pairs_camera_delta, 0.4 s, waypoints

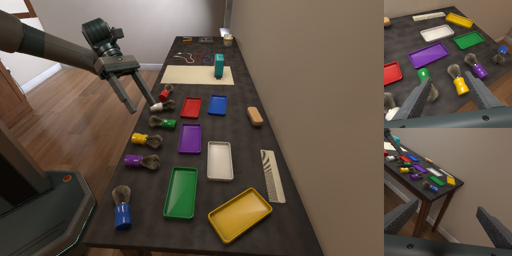R -453 192 156, 88 0 47, 44 39 -81, 128. L -157 -71 595, 52 85 6, -50 36 -78, 75. Camera 439, -1 -76 -65

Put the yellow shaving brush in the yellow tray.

R: position x=+0 y=+0 z=+1 rotation rx=+0.0 ry=+0.0 rz=-0.1 | L: position x=-15 y=+58 z=-23 rotation rx=+20.8 ry=-21.0 rz=+5.7
